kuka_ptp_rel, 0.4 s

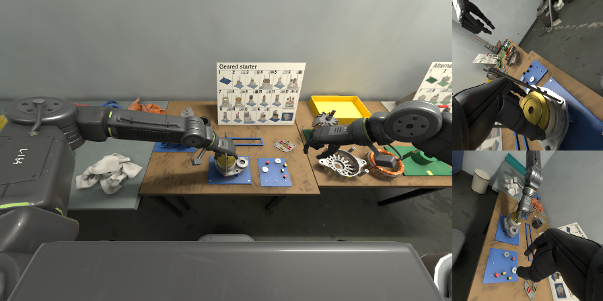R joints 86 92 -88 133 103 -54 -24, 368 -262 241, 0 0 -100, 51 86 0, 13, tips 12 21 105, 13 58 106, 6 36 62, -8 34 55, -18 33 50. L joints 86 34 -110 112 73 -33 -10, 429 -2 117, 17 0 -99, 0 100 0, 46, tips 12 1 105, 12 -79 106, 6 -38 53, -8 -36 47, -18 -35 43. Torso joints 746. Base. Head 0 56. Camera 124 -1 624, 56 0 -83, 0 -100 0

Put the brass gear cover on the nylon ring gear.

R: GRIP(13.1)
L: PTP_REL {A1 0.05, A2 0.10, A3 -0.07, A4 -0.53, A5 0.91, A6 0.23, A7 -1.09}
L: GRIP(31.3)
